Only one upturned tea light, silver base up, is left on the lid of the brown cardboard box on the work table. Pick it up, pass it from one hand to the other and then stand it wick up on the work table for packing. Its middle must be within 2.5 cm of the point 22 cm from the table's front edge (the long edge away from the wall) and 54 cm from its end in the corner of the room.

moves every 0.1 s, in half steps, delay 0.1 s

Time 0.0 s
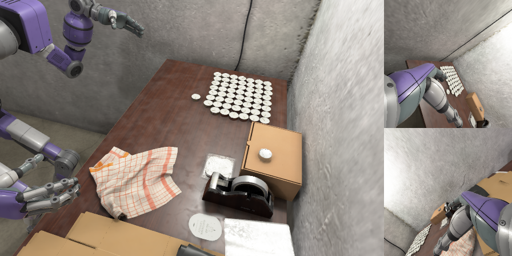C543 R433599330555517582583496445096t515488623i521606624m504606625r487607622e336645326 L441588490558518421426470439096t515512623i521394624m504394625r487393622e363641509

hold
Lt507496501i500497499m500499500
Lt537474501i501491496m500491499r500496499
Lt558443487i503475486m500478495r499487495
Lt550418467i505470479m500461483r497472485
Lt510412453i505472478m500465479r496469480
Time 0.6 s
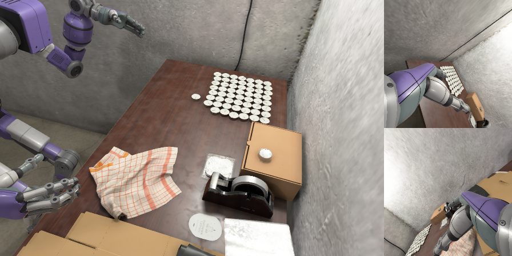C543 R433599330555517582583496445096t515488623i521606624m504606625r487607622e336645326 L441588491558518421426470439089t552488624i522385620m504383624r487388620e363641509

Lt485439464i503484485r496479484
Lt480469482m501491491r498489489
Lt488490494i500497496
Lt492495498
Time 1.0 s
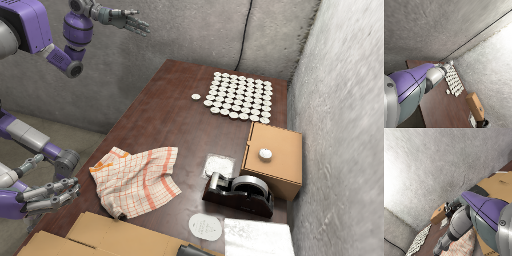C543 R433599330555517582583496445096t515488623i521606624m504606625r487607622e336645326 L441588491558518421426470439032t561400577i527357598m504348603r483357599e363641509

L514500491506504498500
L537502473518508495500i500500499
L564504454530514489500t499499499
L584504437541518485500i500499499
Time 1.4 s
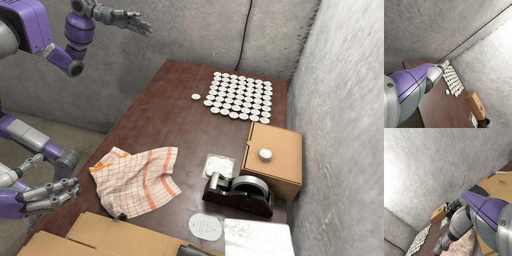C543 R433599330555517582583496445096t515488623i521606624m504606625r487607622e336645326 L445589488556522420424475440028t555396575i526360601m505347602r483355597e364640510

L595506425547522484500i500499499
L595510419549522482500i501496495
L595512415551522482500
L591512413551522482500e577436521
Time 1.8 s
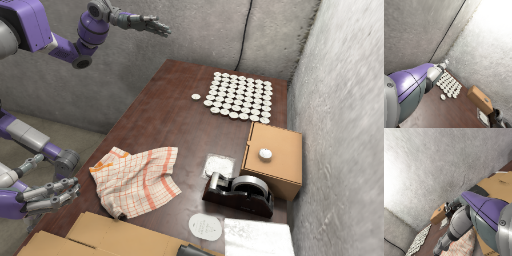C543 R433599330555517582583496445096t515488623i521606624m504606625r487607622e336645326 L463591474547541422414502449027t555396574i526360601m505347602r483355597e375631517

L587516411551522482500e584434509
L585518409551522482500e588442493
L581522407551524482500e593460467
L580522403551524480500
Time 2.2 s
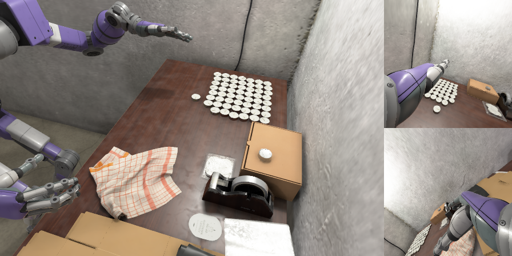C543 R433599330555517582583496445096t515488623i521606624m504606625r487607622e336645326 L483596454541565436409530472028t555396574i527359600m505347602r483355597e398616517

L576526399551524480500
L572528397551524482500
L568532394553524482500
L564534394551524482500
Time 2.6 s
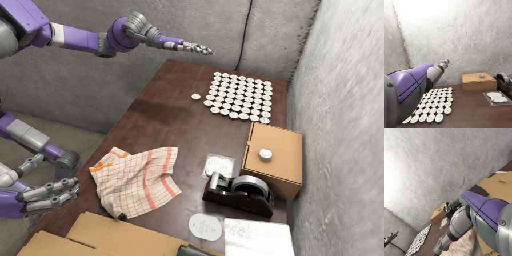C543 R433599330555517582583496445096t515488623i521606624m504606625r487607622e336645326 L497602436540579454411545499028t555396574i527359600m505347602r483355597e412615505

L560536390551524480500
L556538390549524480500
L552542388545522484500
L548542390536516487500
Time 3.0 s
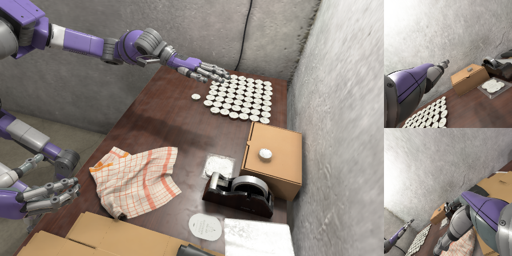C543 R433599330555517582583496445096t515488623i521606624m504606625r487607622e336645326 L511610415545587477420550532028t555396574i527359600m505347602r483355597e424612486

L546546388524510491500
L544548390510506494500
L536546399
L527538415
